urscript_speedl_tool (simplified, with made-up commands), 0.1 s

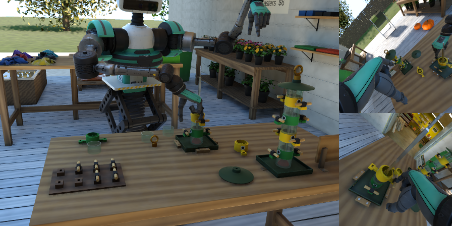R 101 399 1176, 5 100 3, 96 -6 27, 47, tips 15 4 124, 14 89 125, 7 43 74, -10 40 66, -22 39 59. L 366 64 1344, 0 100 -1, -7 1 100, 72, tips 15 12 123, 15 -106 124, 6 -43 74, -10 -40 66, -21 -39 60. Base. Camera 546, 1 31 95, 100 -3 0

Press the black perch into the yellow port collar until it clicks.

right: speedl(in_tool([0.000, 0.000, 0.000, 0.00, 0.00, 0.00]), a=5)
right: rq_move(132)
right: set_thumb([0.000, 0.000, 0.000])
right: set_index([0.000, 0.000, 0.000])
right: set_middle([0.000, 0.000, 0.000])
right: set_ring([0.000, 0.000, 0.000])
right: set_little([0.000, 0.000, 0.000])
left: speedl(in_tool([0.000, 0.000, 0.000, 0.00, 0.00, 0.00]), a=5)
left: rq_move(65)
left: set_thumb([0.000, 0.000, 0.000])
left: set_index([0.000, 0.000, 0.000])
left: set_middle([0.000, 0.000, 0.000])
left: set_ring([0.000, 0.000, 0.000])
left: set_little([0.000, 0.000, 0.000])
set_base([0.000, 0.000, 0.00])
